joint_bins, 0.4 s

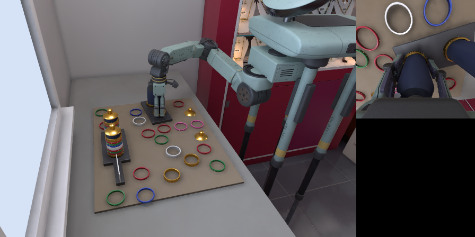R joints 77 102 -77 117 -73 96 -130, 624 -122 60, 0 0 -100, -15 -99 0, 58. Torso joints 616. Base. Camera 811 860 691, -23 -79 -56, -97 25 4

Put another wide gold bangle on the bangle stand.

128 126 125 129 126 127 128 147 128 128 128 128
